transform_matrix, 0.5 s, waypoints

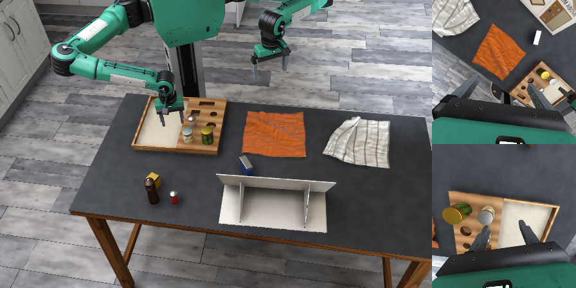R 497 -215 142, 0 0 -100, -17 -99 0, 66. L 602 167 354, 0 0 -100, 0 -100 0, 110. Base. Camera 1762 -395 1363, -65 18 -74, 33 94 -6
right matrix: 0.985 -0.171 -0.004 0.497 -0.171 -0.985 0.001 -0.215 -0.004 -0.001 -1.000 0.142; gripper: 0.066
left matrix: 1.000 0.000 -0.003 0.602 0.000 -1.000 0.001 0.167 -0.003 -0.001 -1.000 0.354; gripper: 0.110
base: 0.000 0.000 0.000

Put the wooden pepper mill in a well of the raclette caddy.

right matrix: 0.985 -0.172 -0.003 0.639 -0.172 -0.985 -0.002 -0.337 -0.003 0.003 -1.000 0.166
left matrix: 1.000 0.000 -0.001 0.602 0.000 -1.000 0.001 0.166 -0.001 -0.001 -1.000 0.355
